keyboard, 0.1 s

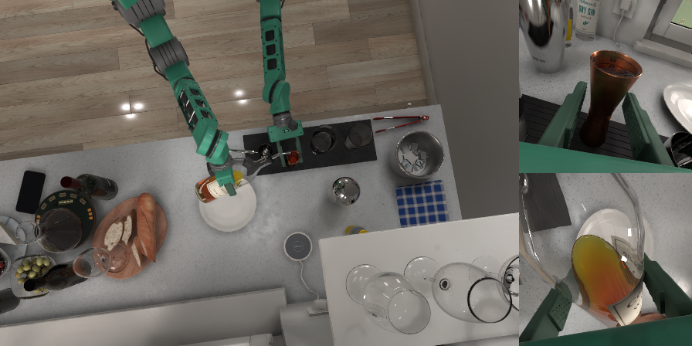R -96 1258 117, 14 93 -35, 20 -37 -91, 74. L 108 1298 181, 23 24 -94, -97 0 -24, 48. Base. Camera 2282, 0 99 12, 100 0 0

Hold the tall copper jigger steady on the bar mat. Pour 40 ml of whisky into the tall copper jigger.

R> x10
